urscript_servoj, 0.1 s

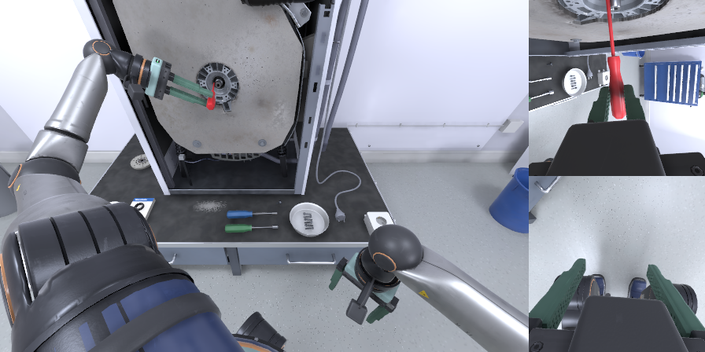R joints 65 6 -84 97 -114 96 -92, 345 39 222, 0 0 -100, 0 -100 0, 80. L joints -24 70 62 78 114 -86 32, 392 570 488, 74 -46 -49, 38 -32 87, 18. Torso joints 48. Head 45 44. Camera 98 58 752, 51 51 -69, 71 -71 0
servoj([1.1343, 0.1110, -1.4702, 1.6926, -1.9969, 1.6671, -1.6030]) # right
rq_move(0) # right
servoj([-0.4246, 1.2195, 1.0785, 1.3535, 1.9862, -1.5000, 0.5586]) # left
rq_move(199) # left
set_torso([0.048])
set_head([0.7851, 0.7683])

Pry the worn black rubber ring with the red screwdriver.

servoj([1.1329, 0.1111, -1.4715, 1.6918, -1.9986, 1.6654, -1.6035]) # right
servoj([-0.4435, 1.1775, 1.0961, 1.4576, 1.9249, -1.4123, 0.6567]) # left
rq_move(255) # left
